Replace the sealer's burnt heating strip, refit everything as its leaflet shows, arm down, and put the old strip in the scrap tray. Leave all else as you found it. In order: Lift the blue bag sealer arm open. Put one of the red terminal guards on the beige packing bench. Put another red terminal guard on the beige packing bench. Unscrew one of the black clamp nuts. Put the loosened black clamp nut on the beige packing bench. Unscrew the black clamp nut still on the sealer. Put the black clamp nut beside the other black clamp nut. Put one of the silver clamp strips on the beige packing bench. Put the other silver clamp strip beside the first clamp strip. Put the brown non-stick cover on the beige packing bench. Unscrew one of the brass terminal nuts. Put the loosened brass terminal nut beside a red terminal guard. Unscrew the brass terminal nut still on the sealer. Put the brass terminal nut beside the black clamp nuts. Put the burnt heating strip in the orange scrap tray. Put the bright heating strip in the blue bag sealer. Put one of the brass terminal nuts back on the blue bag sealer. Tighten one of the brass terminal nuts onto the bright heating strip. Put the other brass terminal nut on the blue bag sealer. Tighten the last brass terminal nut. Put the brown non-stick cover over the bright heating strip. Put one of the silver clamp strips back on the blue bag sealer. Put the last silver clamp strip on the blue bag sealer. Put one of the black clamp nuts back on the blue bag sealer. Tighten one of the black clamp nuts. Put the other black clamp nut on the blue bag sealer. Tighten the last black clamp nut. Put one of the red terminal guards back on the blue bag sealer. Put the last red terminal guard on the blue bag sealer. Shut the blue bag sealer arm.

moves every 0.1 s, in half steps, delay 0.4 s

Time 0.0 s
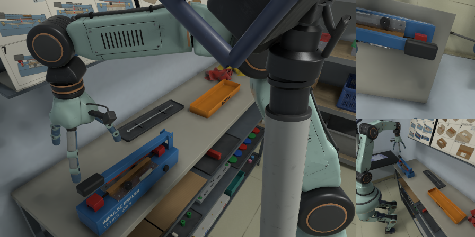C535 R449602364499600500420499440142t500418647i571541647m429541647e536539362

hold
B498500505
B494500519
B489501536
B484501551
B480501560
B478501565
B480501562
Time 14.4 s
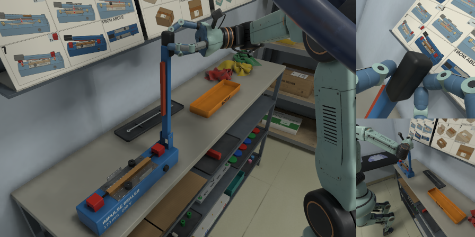C535 R497561429405497470470502595029t500465647i509514640m490514640e572534368

R500498502498498502500
hold
Rt500524492i495491497m505490497
Rt500517494i502495500m499494500
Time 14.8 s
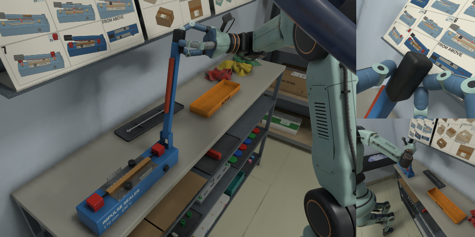C535 R502562437405487472470510595029t500465647i509514640m490514640e572537376

Rt500503498i515502505m485502505
Rt500494499i525508506m475508506
Rt500493499i528509506m472509506
Rt500492500i524508503m476509503
Rt500496501i510503501m490503501
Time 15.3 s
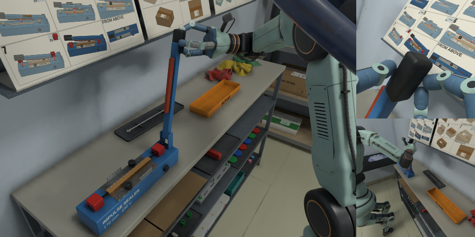C535 R502562437405486472470510595029t500465647i509514640m490514640e572537376

Rt500499500i502500500m498500500
Rt500501500m502498500
hold
hold
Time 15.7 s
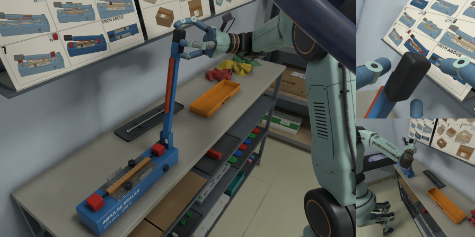C535 R502562438405486471470510595070t500458646i537522647m463523647e572538377

hold
R523504509t500505500i496497500m504498500
R547510513
R556520502507500495500t500505500i496497500m504498500
R552530479511498489500t500505500i495498500m504497500
R538544448516496482500i496498500m505497500
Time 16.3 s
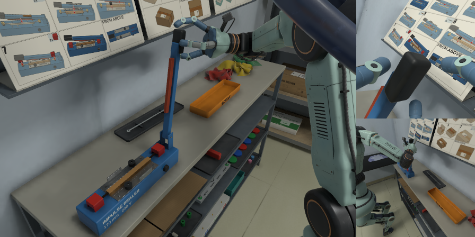C535 R503562438405486471469510595069t500458646i537521647m463521647e572538377

R516556425521496474500t500508498i489494497m511494497
R493560417521492468500t500501500i498499500m502499500
R472558419518488466500
R452556424514484463500
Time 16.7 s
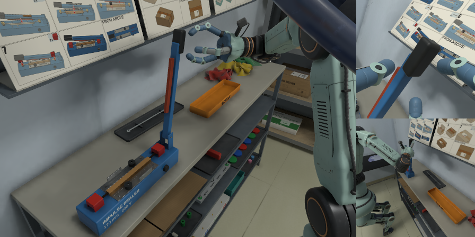C535 R514568436405492470470507595057t500464646i532518647m468519647e574537377

R437550431512484461500
R433548434512482461500
R431548434516480463500
R428550438520478468500i501500500
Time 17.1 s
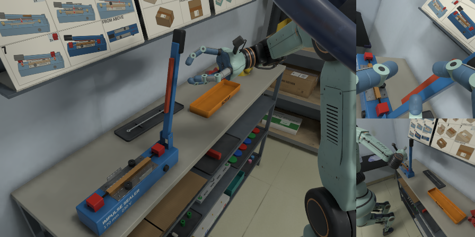C535 R511582418408519465465501594050t500467646i528516646m472516646e575532364

R428550438523476470500
R428552438529474471500
R428554438535472474500
R428556438541468476500
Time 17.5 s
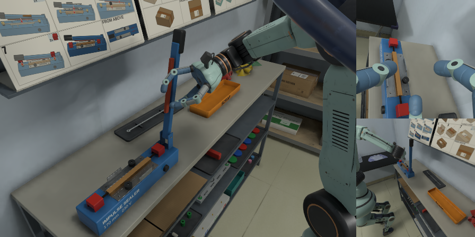C535 R497593403423546457452502588051t500466646i529517647m471517647e573531356

R428554438542464480500
R428556436546460481500
R430558436548460481500
R430558436548458483500
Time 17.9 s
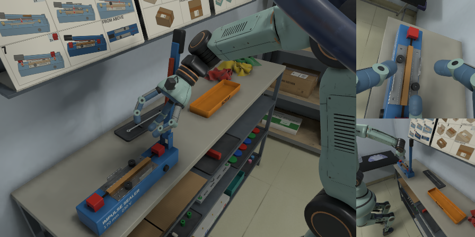C535 R482606390444570457435495576052t500466646i530517647m471517647e570531356

R430558438546458481500
R430558438545458477500
R434554441539462474500
R449544454529470473500
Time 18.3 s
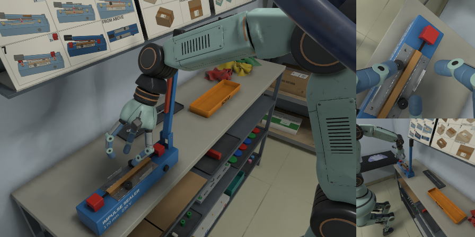C535 R467619377467590472414484549052t500466646i530517647m471517647e562534357

R463532468519480476500
R482516484508490485500
hold
R502500500
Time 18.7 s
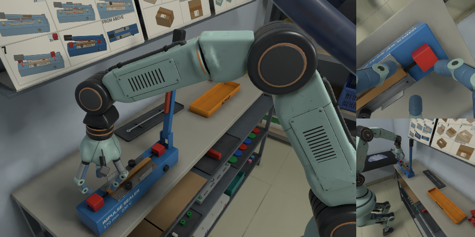C535 R453631364490599495402491516052t500466646i530517647m471517647e543542355

hold
R498504500
R498516500
R500530500502500500500
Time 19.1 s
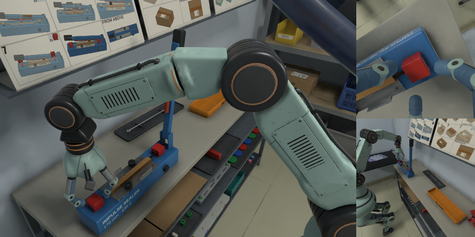C535 R449634361500600500400500509052t500466646i530517647m471517647e532549353

R500534500
R500530500
R500516502
R500504500
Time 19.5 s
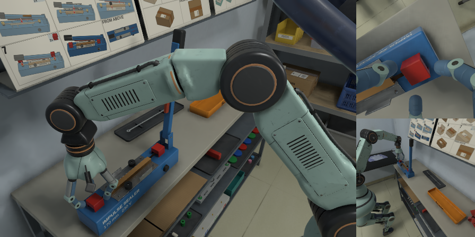C535 R449637361500600500400500509052t500466646i530517647m471517647e532550353

R500500500
hold
Rt500506500i495497500m505497500
Rt500512500i489494500m511494500
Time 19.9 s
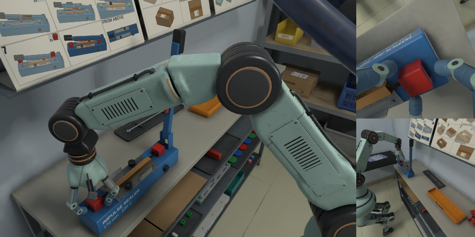C535 R449642361500600501400500509052t500466646i530517647m471517647e530551353

Rt500512500
Rt500505500i495497500m505497500
Rt500505497i494496496m507496496
Rt500513493i485492491m516490490
Rt500515492i484491490m518489489
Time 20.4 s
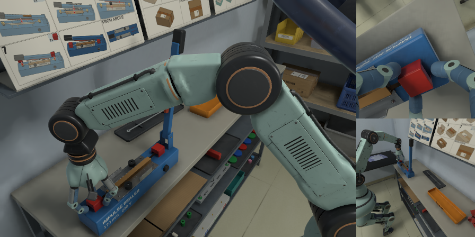C535 R449642361500600501400500509038t500474647i524513647m476514647e530551353

R500496500t500517493i483491492m518488490
R500492500t500516494i484491493
R500492500t500517493i483491492m519487490
R500496500t500515494i485491492m517488491
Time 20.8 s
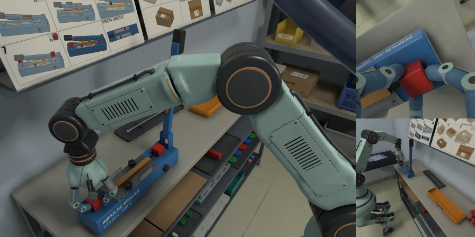C535 R449642361500600501400500509030t500476646i519510645m480512646e530551353

R500496500m517487491
R500496500i485491492
R500496500
R500496500
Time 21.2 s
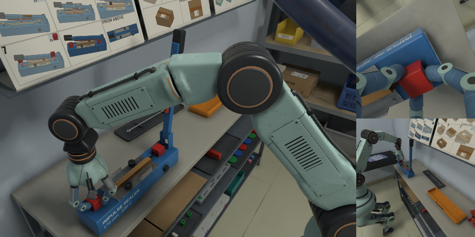C535 R449641361500600501400500509029t500476646i518510645m480513645e531551353

R500496500
R500494500
R500488500
R500480500
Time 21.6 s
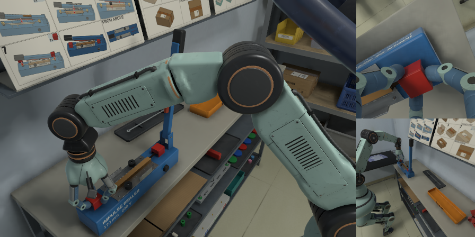C535 R449640361500600501400500509029t500476646i518510645m480512646e531550353

R500478500
R500480500
R500488500
Rm517486491
